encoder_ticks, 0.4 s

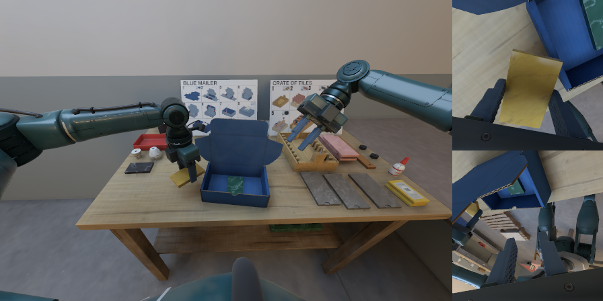R joints 100 39 -92 70 139 -97 44, 487 -155 217, -38 55 -74, -23 -83 -50, 30. L joints 96 42 -94 104 94 -89 20, 452 170 97, -1 0 -100, -66 -75 0, 57. Torso joints 333. Base. Head 6 37. Camera 116 9 455, 79 8 -60, 10 -99 0
3191,2488,998,2841,3624,944,2544,30,3135,2530,979,3228,3120,1035,2276,57,333,0,0,2048,2113,2470

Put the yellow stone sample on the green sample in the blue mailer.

3191,2489,999,2842,3624,944,2544,30,3129,2402,988,3166,3125,1041,2541,46,333,0,0,2048,2113,2470
